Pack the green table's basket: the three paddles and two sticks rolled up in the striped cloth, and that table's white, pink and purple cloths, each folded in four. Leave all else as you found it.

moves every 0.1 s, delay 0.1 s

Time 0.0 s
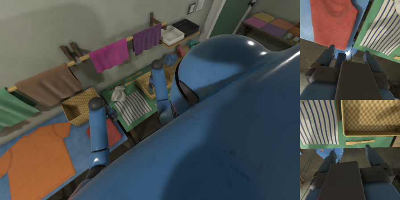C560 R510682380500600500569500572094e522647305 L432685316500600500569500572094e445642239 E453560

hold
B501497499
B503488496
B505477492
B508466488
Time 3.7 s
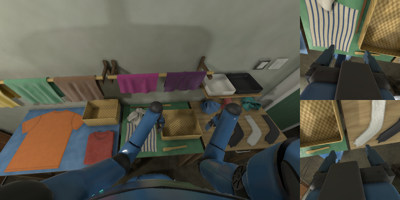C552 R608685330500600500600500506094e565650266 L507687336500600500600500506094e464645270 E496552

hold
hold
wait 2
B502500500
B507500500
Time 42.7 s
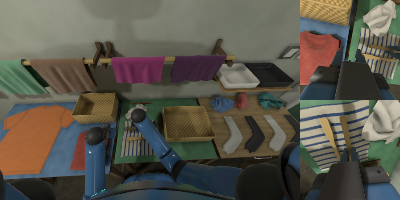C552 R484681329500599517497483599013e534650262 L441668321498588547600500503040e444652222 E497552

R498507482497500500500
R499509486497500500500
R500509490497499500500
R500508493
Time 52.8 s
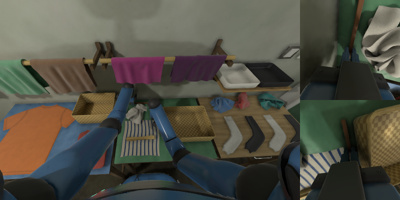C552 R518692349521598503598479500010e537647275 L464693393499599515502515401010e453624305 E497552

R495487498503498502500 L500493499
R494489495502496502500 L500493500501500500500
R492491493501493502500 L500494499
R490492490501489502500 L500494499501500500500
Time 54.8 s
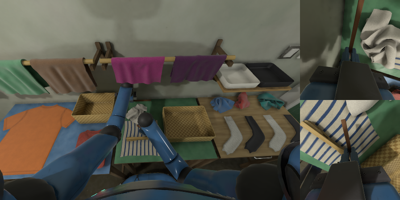C552 R494682324503599516552485584010e540652257 L463683391499597524503524403010e452630299 E497552

R491500489499486499500 L499497498
R491500488500486499500 L500497499501500500500
R491500488500486499500 L500496499
R491501488499485499500 L499496497502500500500
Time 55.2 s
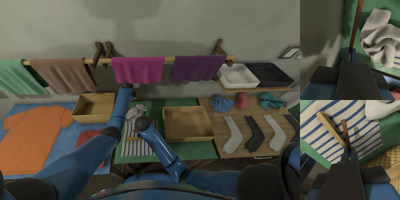C552 R490682319502599516532484594010e540652255 L463682391499597525503525403010e452631298 E497552

R490502488498485499500 L498495496503500500500
R490503488497485499500 L498496495502500500500
R491505488496486499500 L498496496502500500500
R492506490496488499500 L497497495502500500500
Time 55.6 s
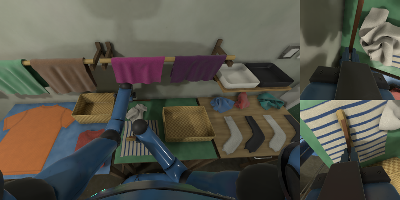C552 R486683314500599513509487599010e540652254 L462680389499596528503528404010e452634295 E497552

R494506493497491500500 L497497494502500500500
R496507496497495500500 L498497494502500500500
R498509497497498500500 L498497494
R499508498498499500500 L498498494501500500500
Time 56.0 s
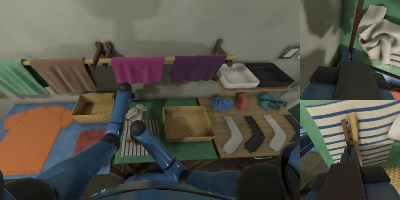C552 R483687311499600507497493600010e539652254 L461678387499595531503531405010e451637291 E497552

R500507499 L499499495501500500500
R500504500499500500500
hold
L500499500
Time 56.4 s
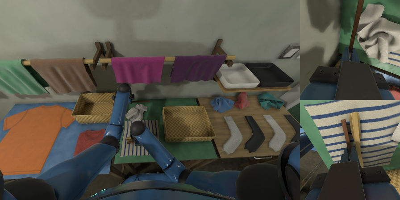C552 R483689311499600505497495600010e539652254 L460678385498595532503532405010e450638289 E497552

hold
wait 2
R500500500
R500502499501500500500
R500504499502499500500
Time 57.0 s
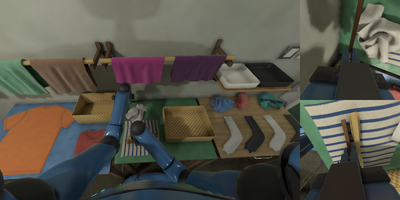C552 R483690311499600506497494600010e539652254 L460678385498595532503532405010e450638289 E497552

R500504499502499500500
R500503499502500500500
R500503499
R500503499502500500500
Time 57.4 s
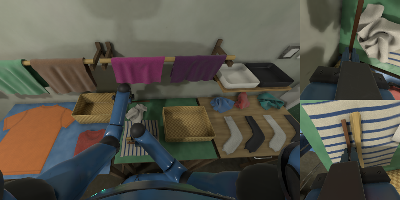C552 R483691311499600508496491600010e540652253 L460678385498595532503532405010e450638289 E497552

R500504499
R500503499501500500500
hold
hold
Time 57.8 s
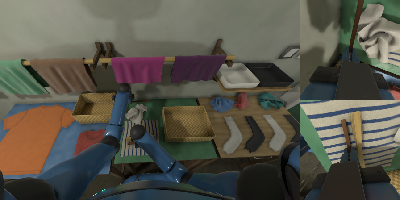C552 R483693311499599510496490599010e541653252 L460678385498595532503532405010e450638289 E497552

hold
R500500500500500499510
R500500500500500499506
hold
hold
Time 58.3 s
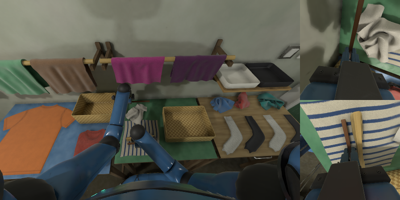C552 R483693311500599510496490599010e541653252 L460678385498595532503532405010e450638289 E497552

hold
hold
hold
hold
R500494499502500501500 L500500499
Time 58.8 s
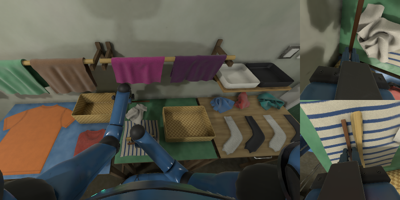C552 R483693311500599510496490599016e541653252 L460678385498595532503532405010e450638289 E497552

R500488498503500501503 L500500499501500500500
R501486498503501500500 L500500499
R501488498504501500500 L500500498
R503491497504502501500 L500500497
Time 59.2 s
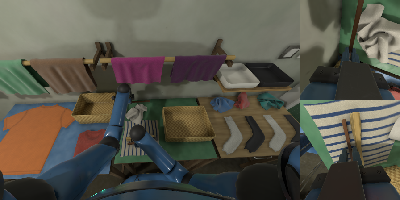C552 R483688310499599515497485599019e541653251 L460678385498594533503533406010e450639288 E497552

R505493497503504501500 L500500496
R508494497503507501500 L501499495501500500500
R511495496503509502503 L501499494
R514496496503512503500 L501499493
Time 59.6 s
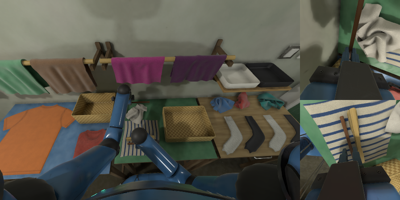C552 R486685309499598520505480598022e544653249 L461678383499594533503534406010e450640286 E497552

R516496496504514503500 L501499491
R517496496504515503500 L501499490
R517497496503515504503 L501499490
R517498495503516505500 L501500489501500500500
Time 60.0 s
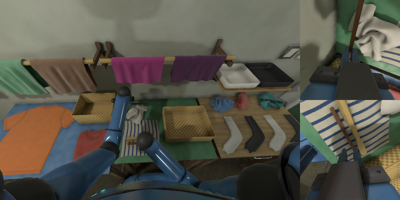C552 R493683307499597526527475593025e550654244 L461677379499594534503534406010e450642283 E497552

R516498495503516505500 L501500488
R514498495503516504500 L501499488
R513499495503515504500 L501499487
R511500495503514505500 L501500486
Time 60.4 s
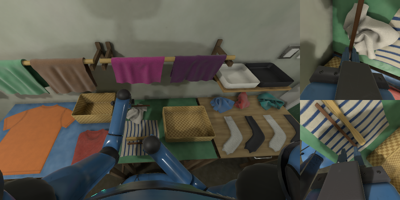C552 R500682305499595531551474582025e557653238 L461677374499594535503535406010e450644278 E497552

R509500495503514505504 L501501485
R509500495503514505500 L502500484
R509499495503515506505 L502500482499500500500
R509499494503515506500 L502500480
